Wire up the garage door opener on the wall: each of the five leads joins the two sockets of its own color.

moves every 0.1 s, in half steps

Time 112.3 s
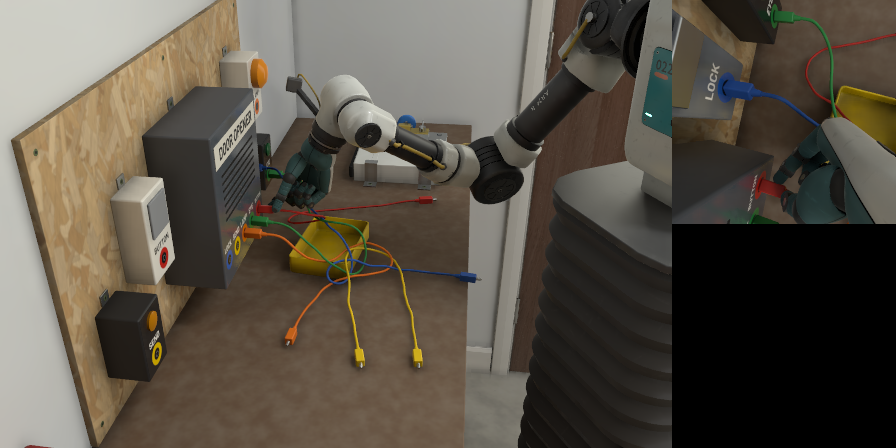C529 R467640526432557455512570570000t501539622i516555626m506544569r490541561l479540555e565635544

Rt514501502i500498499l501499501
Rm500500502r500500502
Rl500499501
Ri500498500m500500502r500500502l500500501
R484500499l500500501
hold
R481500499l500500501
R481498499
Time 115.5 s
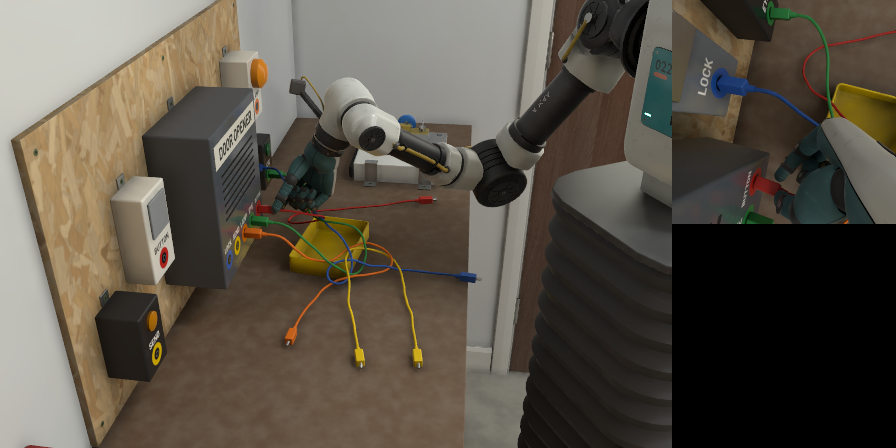C529 R468641525431557455512570570000t507537623i516558626m506544574r490540566l478539559e566636543

Rt508502502i500494500
Rt509503502i501495500
Rt509504501i500499499
Rt509506501i500499499
Rt509508500
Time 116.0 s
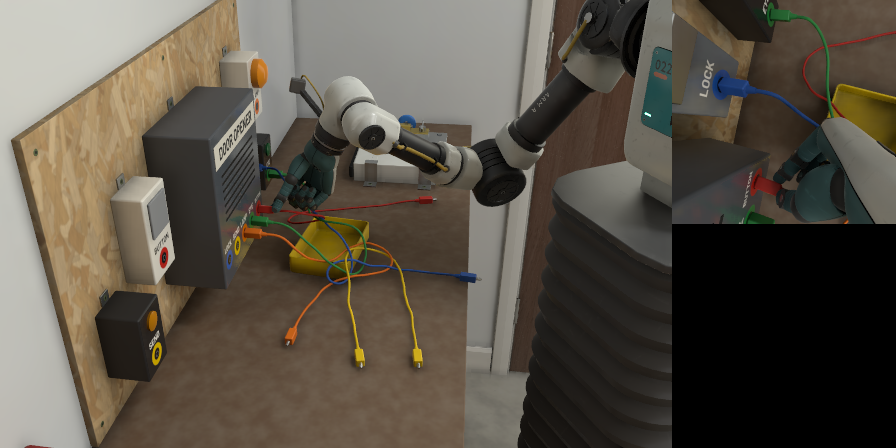C529 R468640525431557455512570570000t506539624i516555626m506544574r490540566l478539559e566635543

hold
Rt510508499i501491498
Rt511516495i503481493m500500497r500500498l500500499
Rt512525490i505472488r500500497l501500497
Rt512528488i506469485m500500497
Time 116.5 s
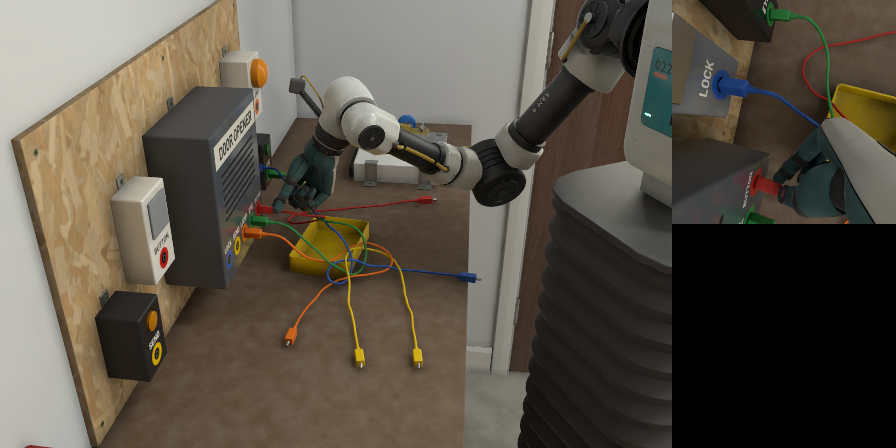C529 R468641525431557455513570570000t505543623i516555626m506544572r490540564l479539558e566635543

Rm500500497r500500497l501501497
Rm500500497r500500497
Rm500500497l500500498
Rm500500497r500500497l500500498
hold
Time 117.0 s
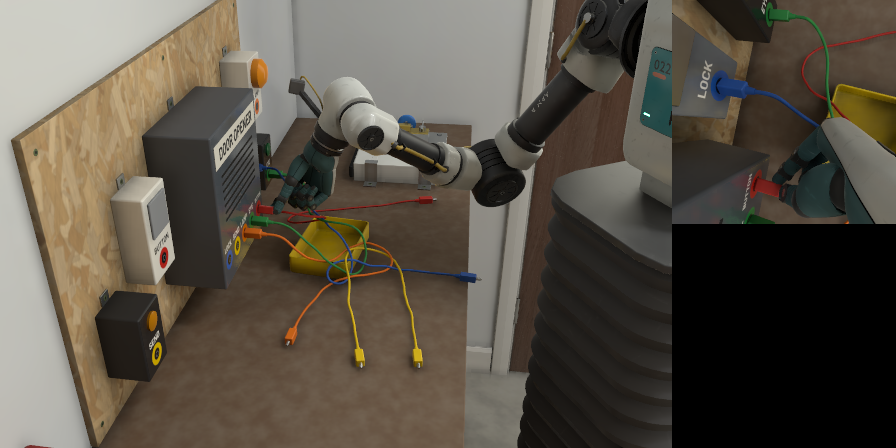C529 R468641526431557455513570570000t505544623i517553626m507544568r491540560l479540554e566636543

Rm500500497r499501497l500501498
hold
Rt512525489i505472486m500500498l500500498
R496496492t512516493i504480491m500500501r500500501l501499501
R501496491t510499499i500497497m500499505r500499504l500500503
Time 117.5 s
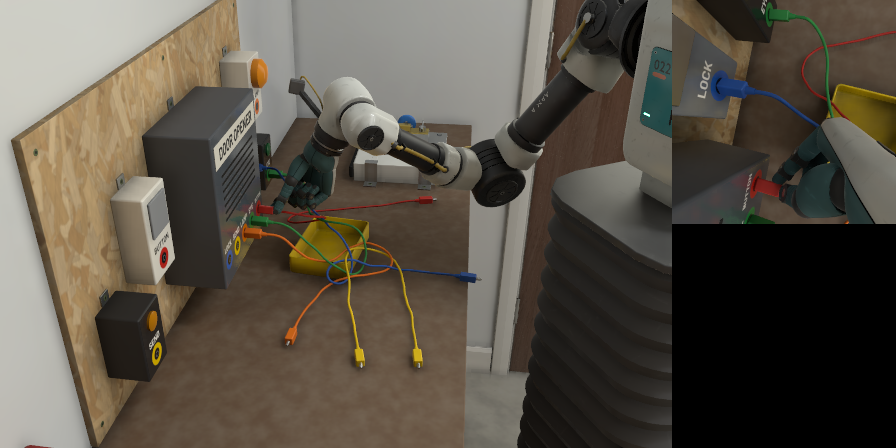C529 R468641526431557455513570570000t505543623i516553626m507544565r490541557l479541552e566636543

R504496491t510488501i499510499m500500506r500499508l500499504
R506496492t510486501i499512499m500500506l500499506
R505496493t510487502i499512500m500500502
Rt508488502i499505501m500500502r500500502
R497498498t505494501i499500501m500500502
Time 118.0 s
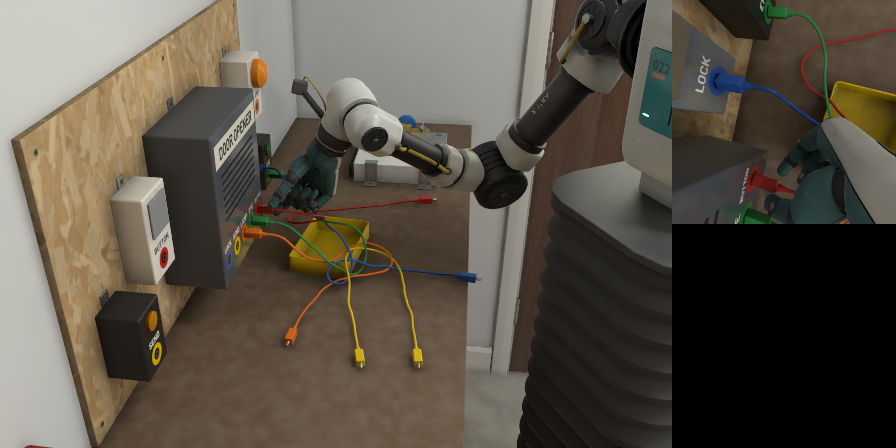C529 R469641524431557455512570570012t517527624i515566625m507544572r490540566l478539559e567636542

R494498501t499501500i500498500
R492496502t497503500
R490496500t497504500
R488496499
R491498499
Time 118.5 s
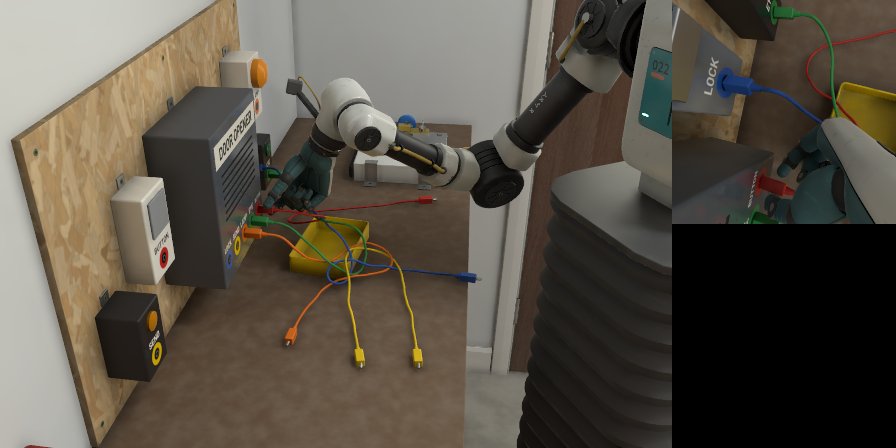C529 R467641525431557455512570570010t515529625i515564625m507544574r490540566l478539559e565635542

R496496499
hold
hold
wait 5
Rt500505500i500496500
hold
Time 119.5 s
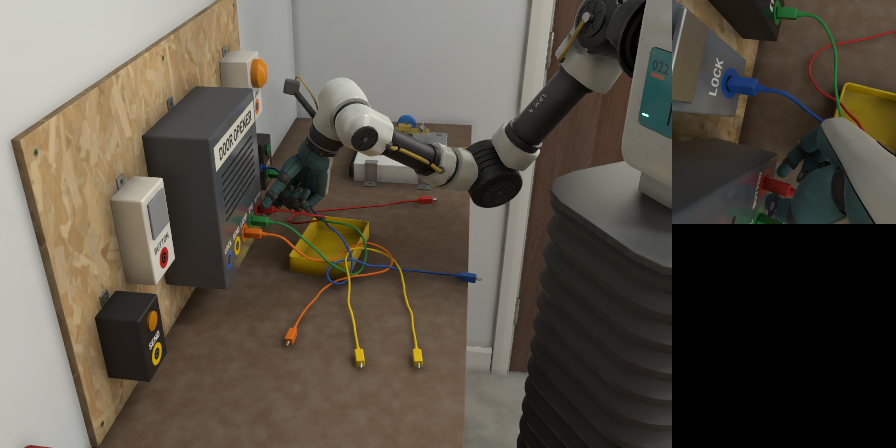C529 R466641525431557455512570570008t515530625i515563625m507544574r490540566l478539559e565635542

Rt500503500i500496500
Rt500499499i500496500
Rt500503499i500499500
Rt501510498i501494498m500500499r500501499
Rt502515496i502490496m500500497r500500497l501500497
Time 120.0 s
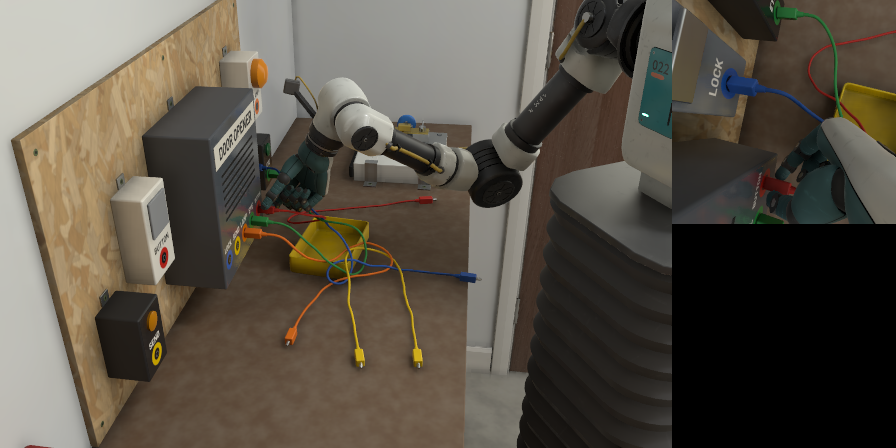C529 R466641525431557455512570570003t515533625i516559625m507544573r490540566l478539559e565635542

Ri502489496
Rt502514496i502489496m500500497r500500497
Rt501514496m500500497r500500497l501501498
R504496498i501488496m500500497r500500497l501501498
Ri502488496m500500497r500500497l500500498
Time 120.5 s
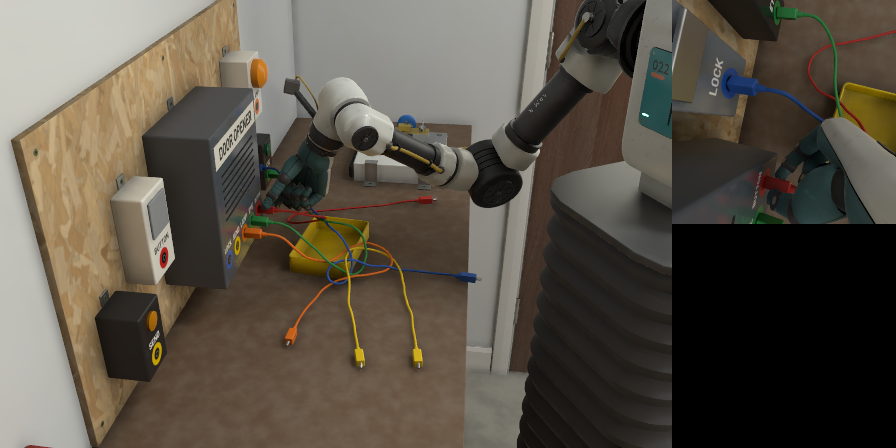C529 R466641525431557455512570570002t515535624i516559625m507544568r490540561l479540555e565635542

R507498497t502514495m500500497r500500497l500500498
Rt502515495i502486495m500500497l500500498
R507496497t502516494i502485494m500500497r500501498l500501498
Rt501517494i502484494m500500497r500501498l500501498
R508496498m500501498
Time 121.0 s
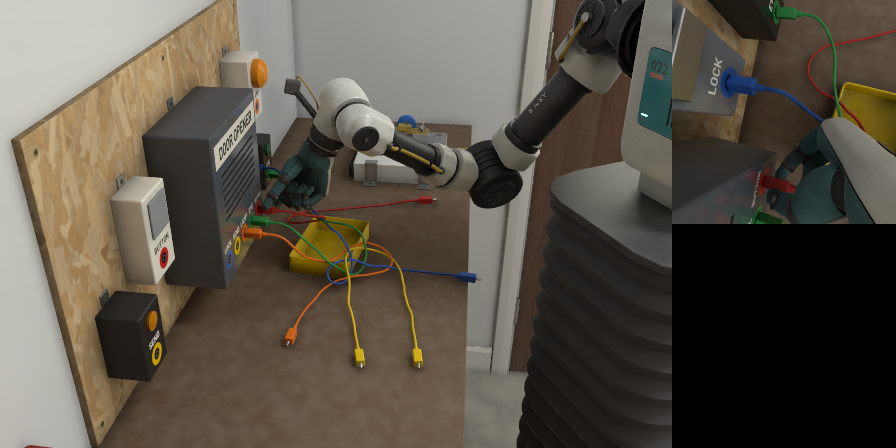C529 R466641525431557455512570570002t516535624i516559625m507544564r490541557l478541552e565635542

Rr500501499l500501499
hold
hold
Rr499501499
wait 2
R503498499t500509497i501492497
